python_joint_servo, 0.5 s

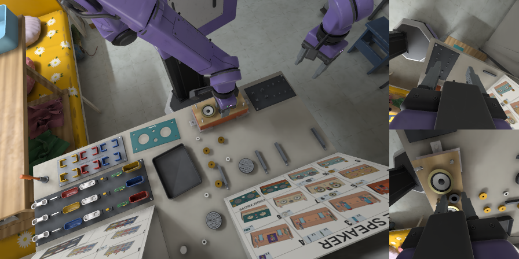R joints 147 9 32 121 -27 -47 -10, 397 -94 69, 0 0 -100, 98 -21 0, 34. L joints 128 48 56 111 84 93 -62, 466 198 141, 0 0 -100, 100 5 0, 63. Torso joints 635. Base. Camera 643 -291 685, -36 11 -93, 54 83 -11
right.servo_j([2.560, 0.161, 0.564, 2.114, -0.465, -0.820, -0.170])
right.gripper.move(0.034)
left.servo_j([2.240, 0.839, 0.971, 1.941, 1.467, 1.628, -1.084])
left.gripper.move(0.063)
torso.move(0.635)
base.move(0.000, 0.000, 0.000)

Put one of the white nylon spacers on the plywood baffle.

right.servo_j([2.660, 0.432, 0.504, 2.150, -0.506, -1.039, -0.468])
left.servo_j([2.239, 0.837, 0.972, 1.939, 1.467, 1.628, -1.084])
